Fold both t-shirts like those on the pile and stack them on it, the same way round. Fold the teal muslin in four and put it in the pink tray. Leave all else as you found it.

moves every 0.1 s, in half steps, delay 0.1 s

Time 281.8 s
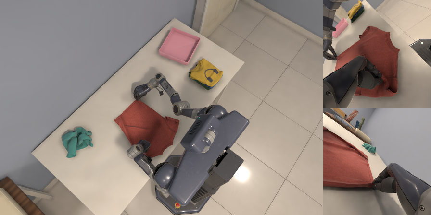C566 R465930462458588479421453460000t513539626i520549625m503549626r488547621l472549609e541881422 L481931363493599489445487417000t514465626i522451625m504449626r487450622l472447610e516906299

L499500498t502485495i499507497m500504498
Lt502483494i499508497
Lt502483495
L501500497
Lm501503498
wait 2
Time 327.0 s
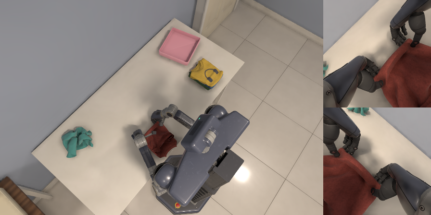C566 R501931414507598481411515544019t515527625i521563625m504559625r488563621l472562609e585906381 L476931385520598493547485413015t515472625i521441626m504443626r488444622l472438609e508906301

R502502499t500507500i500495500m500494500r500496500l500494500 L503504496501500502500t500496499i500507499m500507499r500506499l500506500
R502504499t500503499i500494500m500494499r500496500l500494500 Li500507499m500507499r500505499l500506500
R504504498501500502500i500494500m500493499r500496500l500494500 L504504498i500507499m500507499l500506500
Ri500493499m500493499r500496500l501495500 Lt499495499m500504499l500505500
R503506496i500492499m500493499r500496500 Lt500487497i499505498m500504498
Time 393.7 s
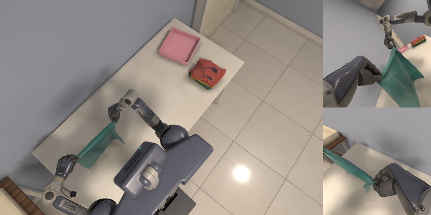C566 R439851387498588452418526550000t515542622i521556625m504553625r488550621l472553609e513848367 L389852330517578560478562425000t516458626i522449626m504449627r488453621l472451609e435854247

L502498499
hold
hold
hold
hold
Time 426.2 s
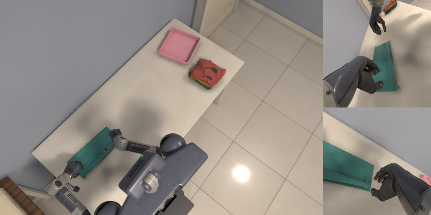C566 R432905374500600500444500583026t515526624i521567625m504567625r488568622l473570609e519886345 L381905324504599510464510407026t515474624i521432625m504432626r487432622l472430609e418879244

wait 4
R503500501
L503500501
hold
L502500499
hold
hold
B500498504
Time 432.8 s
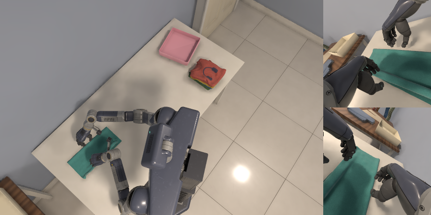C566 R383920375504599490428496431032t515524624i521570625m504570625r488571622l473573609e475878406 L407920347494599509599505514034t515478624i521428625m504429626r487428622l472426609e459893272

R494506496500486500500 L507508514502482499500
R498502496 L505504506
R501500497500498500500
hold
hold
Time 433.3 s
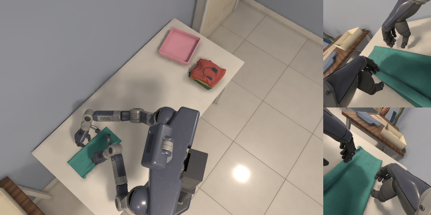C566 R381922374506599491434497425032t515524624i521570625m504570625r488571622l473573609e470874405 L408921350493599509597504525034t515478624i521428625m504429626r487428622l472426609e455891278

hold
hold
R501498497 L501498497
L500498496
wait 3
R504504498 L500506500t500504500i500496500m500496500r500496500l501496500
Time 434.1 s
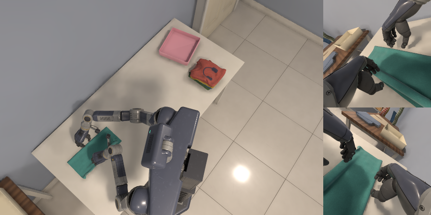C566 R381922374506599491434497425032t515524624i521570625m504570625r488571622l473573609e470874405 L407921350494599509597504525034t515478624i521428625m504429626r487428622l472426609e455891277

R503510496 L501512502
R501518497 L501518502498498501500
R501522497 L498522501l500499500
R502524499 L498524501498500501500
R502522499 L500526500
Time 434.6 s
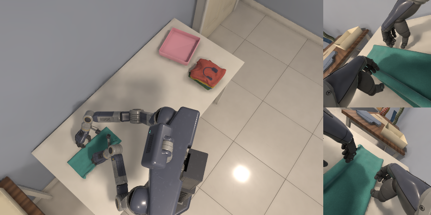C566 R381926374506599491434497425032t515524624i521570625m504570625r488571622l473573609e470875404 L407925350493599508596505526042t515481624i521425625m504425626r487425622l473422609e455891278

R502522499 L503524501
R502522499 L502524499
R502516499 L502518499
R501510497 L502512499498500501500
L502506499
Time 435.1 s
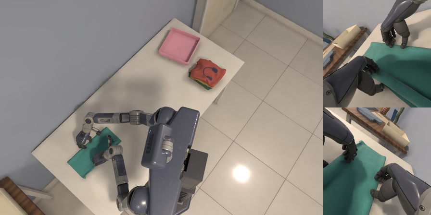C566 R381932374506599491434497425032t515524624i521570625m504570625r488571622l473573609e469875402 L407932350493599508597505526042t515482624i521425625m504425625r487425622l473422609e457892277

Rt499500500 L502506499500500500500
R502504499
hold
Rt499504500i500497500m500496500r500496500l500496500 Lt500496500i500504500m500504500r500504500l500504500
Ri500496500m500495500r500495500l500495500 Li500505500m500505500r500505500l500505500
Rt500504500r500495500l500495500 Lt500495500i500505500m500505500r500505500l500505500
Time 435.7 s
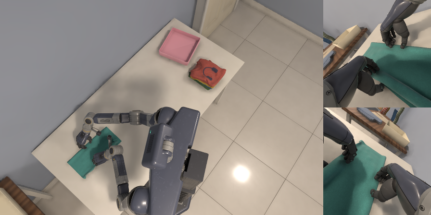C566 R381932374506599491434497425030t515524624i521569625m504568625r488569622l472571609e469875402 L407932351492599507597506526039t515481624i521427625m504426625r487427622l473425609e456891278

Rt500504500i500496500m500495500r500495500l500495500 Li500505500m500505500r500505500l500505500
Ri500496500m500495500r500495500l500495500 Lt500496500i500505500m500505500r500505500l500505500
Rt500504500i500496500m500495500r500495500l500495500 Lt500496500i500505500m500505500r500505500l500505500
Rt500504500i500496500m500495500r500495500l500495500 Lt501495500i500505500m500504500r500505500l500505500
Rt500504500i500496500m500495500r500495500l500496500 Lt501495500i500505500m500504500r500505500l500505500
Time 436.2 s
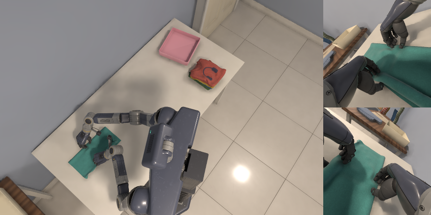C566 R381932374506599491434497425019t516528624i521563625m504561625r488561622l472563609e469875402 L407932351492599507597505525028t514478624i521435625m504434625r487434622l472432609e456891278

Rt499504500i500496500m500495500r500495500l500495500 Lt500494500i500505500m500504500r500505500l500505500
Rt499505500i500496500m500495500r500495500l500495500 Lt500494500i500505500m500504501r500505500l500505500
Rt499505500i500496500m500495500r500495500l500495500 Lt500494500i500505500m500504501r500505500l500505500
Rt500505500i500495500m500495500r500495500l500495500 Lt500494500i500505500m500504501r500505500l500505500
Rt500506500i500495500m500495500r500494500l500495500 Lt500494500i500506500m500505500r500505500l500505500
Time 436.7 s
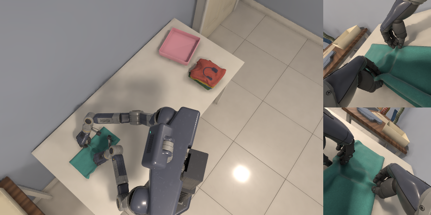C566 R381932374506599491434497425007t515534625i521556625m504554626r488553622l472555609e469875402 L406932351492599507597506525014t515470625i521442626m504440625r487442622l472441609e456891278

Rt500506500i500495500m500495500r500495500l501495500 Lt500494500i500506500m500505500r500505500l500505500
Rt500507500i500495500m500495500 Lt500494499i500506499m500505500r500506500l500505500
Rt499508500i500494499 Lt500493499i500506498m500499500r500506500l500505500
Rm500499499l500499500 Lt500493500i500505499r500506500l501505500
Rt500511496i499494498m500496498
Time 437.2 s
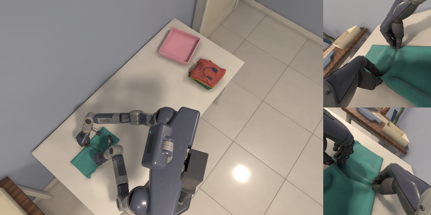C566 R381931374505599490434496425000t516538626i522552626m504549626r488547622l473549609e469875402 L406932351492599507597506525002t515464625i521449625m504444624r487450622l472449609e456891278

Rt501516494i499490497m500494498 Lt500496499i500503499r501501499l500501500
Rt501522493i498487495m501493497 Lt500491497i499505498m500502500r501501499
Rt501522493m501494497 Lt500486495i499508497m500504500
Lt501482493i499510496m500505499
Ll500501500
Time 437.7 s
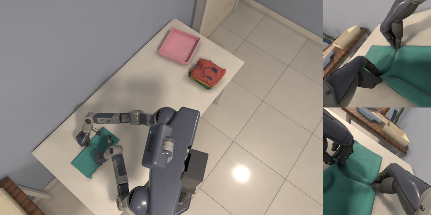C566 R381931374506599490434496425000t515539626i521551626m504549627r488547622l472549609e469875402 L406932351492599507597506525000t516462625i522449626m504445624r488452621l472450609e456891278

Lm500503499
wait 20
R503500501 L504498498
R503492501 L504490498
R502480499 L503478496
R502470499 L503470496
R502466499 L504466498
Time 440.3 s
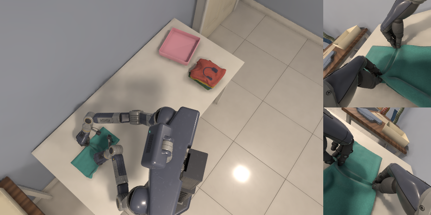C566 R381930374506599490434497425000t515539626i520551626m504549626r488547622l472549609e469875403 L407930350493599507597505525000t516462625i522448626m504445625r488453621l472451609e456891278

R503466501 L504466498
R501468502 L502468499
R500470500 L500470500t501483494e484492503
R499476498 L501476497e485492501
R500482500 L503484496
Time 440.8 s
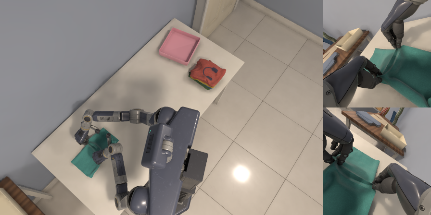C566 R381921374506599491434497425000t515539626i520551626m504549626r488547622l472549609e469874404 L407921350493599507597505526000t516462625i522448626m504445625r488453621l472451609e454890279

L504492498
R502496499
hold
hold
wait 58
R502488499 L501488497
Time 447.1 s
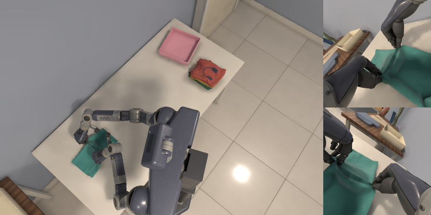C566 R381919374506599490434497425000t515539626i520551626m504549626r488547622l472549609e469874405 L407919350493599507597505526000t516461625i522448626m504445625r488453621l472451609e453890279

R500478500 L503476496
R498466501e493486512 L504466498
R501458502 L504462498
R501456502 L505458496
R501456502 L505456496
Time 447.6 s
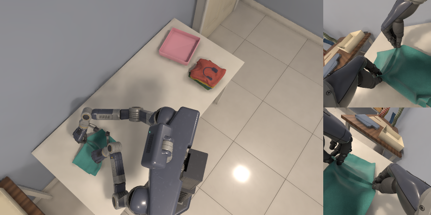C566 R380913374506599490434497425000t515539626i520551626m504549626r488547622l472549609e468872407 L407912350492599507597505526000t516461625i523448626m504445625r488453621l472451609e451889280

R501454502499502503500 L505456497499502503500
R501454502497504504500 L505458497500504504500
R504456505495506504500 L507458497498504505500
R506456508495508507500 L510458497496504506500
R509458509493508508500 L511458499497506508500
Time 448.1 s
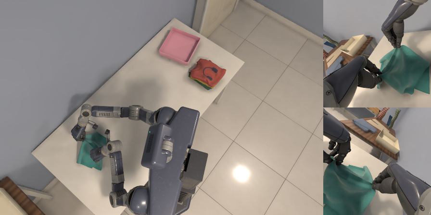C566 R381901374503599488432493427000t515539626i520551626m504549626r488547622l472549609e469871409 L408901350490599507597508524000t516460625i523447626m504445625r488453621l472451609e447887282

R511458510493508508500 L511458499497506508500e480488505
R512458512494508505500 L511460499497506508500
R512458512494508505500 L511462499497506508500
R515458513495506507500 L512460501499506507500
R517462512495506507500 L512462501499504507500e513504523
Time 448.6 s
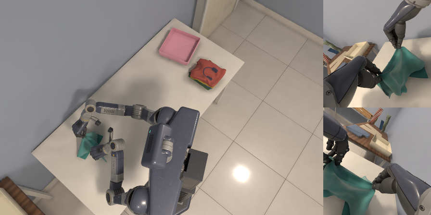C566 R383890376496598482428484432000t515539626i520551626m504549626r488547622l472549609e473873411 L409889350482598506597517518000t516460624i523446627m504445625r488453621l472451609e443884285

R514470511495506504500 L511470499498504505500e529512524
R511478508497504504500 L511480499497504504500e524510517
R504488505 Le511504508
R501496502500502500500
hold
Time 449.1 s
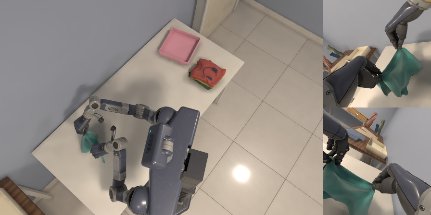C566 R387883378491597479426479436000t516539626i520551626m504548626r488547622l472549609e476874412 L411883351478597506597521515000t516460624i523446627m504445625r488453621l472451609e447885289

hold
L503498496
hold
hold
hold
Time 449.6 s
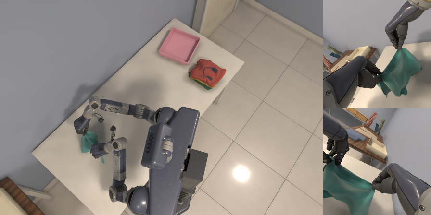C566 R387883378491597478426479436000t516539626i520551626m504548626r488547622l472549609e476874412 L411882351478597506597521515000t516460624i523446627m504445625r488453621l472451609e447885289

hold
hold
hold
hold
hold
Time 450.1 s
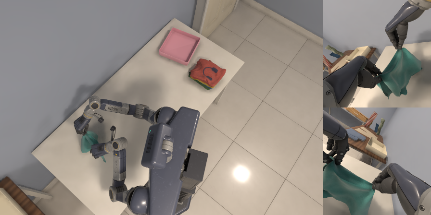C566 R387883378492597478426479436000t516539626i520551626m504548626r488547622l472549609e476874412 L411882351478597506597521515000t516460624i523446627m504445625r488453621l472451609e447885289

hold
hold
hold
hold
hold
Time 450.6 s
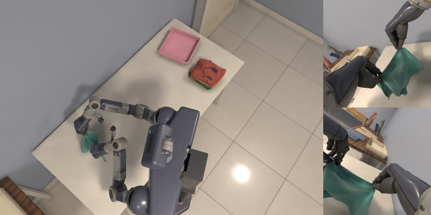C566 R387883378491597478426479436000t516539626i520551626m504548626r488547622l472549609e476874412 L411882351478597506597521515000t516460624i523446627m504445625r488453621l472451609e447885289

hold
hold
R505508506 L508510503
R511520513502504499500 L513520509499504498500
R518530518502506499500 L518530514501506497500
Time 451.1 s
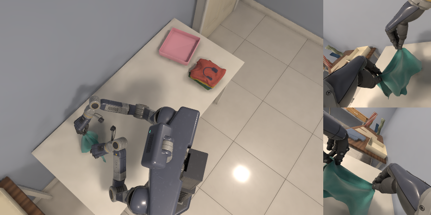C566 R387884379492597478426479436000t516539626i520551626m504548626r488547622l472549609e477875412 L411883351478597506597521515000t516460624i523446627m504445625r488453621l472451609e447885289

R523536520504508498500e530518501 L521538516501506497500
R526538521504508498500 L525540519500506496500
R527538523503506496500 L526540521500508496500
R526538525503506496500 L526540521501506497500
R527538525503504496500 L526540521501504497500
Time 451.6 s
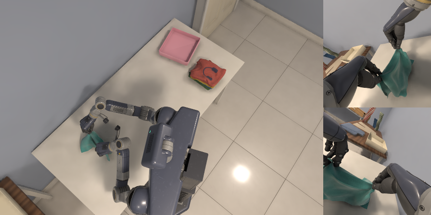C566 R393893384492598481422482441000t516539626i520551626m504549626r488547622l472549609e485880411 L417893357482598507598518509000t516460624i523447626m504445625r488453621l472451609e451888288

R527536525503504496500 L526538521500504496500
R527536525503504496500 L526536521500506496500
R529536524503504496500 L527536520500504496500
R529536524504504498500 L527536520502504495500
R528536526504504498500 L527536520502504495500
